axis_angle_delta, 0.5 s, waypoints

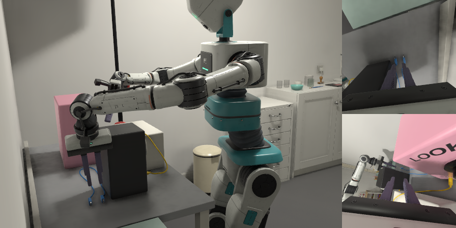R 547 -10 214, 15 88 -45, 16 -47 -87, 31. L 578 323 85, -2 -25 -97, 98 19 -7, 23. Base. Camera 444 1314 520, -11 -97 -23, -99 12 -3

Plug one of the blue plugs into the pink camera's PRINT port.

right position: 0.0 0.0 0.0; rotation: -0.82 -0.06 -0.57 0.5
left position: -0.3 0.1 -0.6; rotation: -0.43 -0.30 0.85 0.2
base: 0.0 0.0 0.0
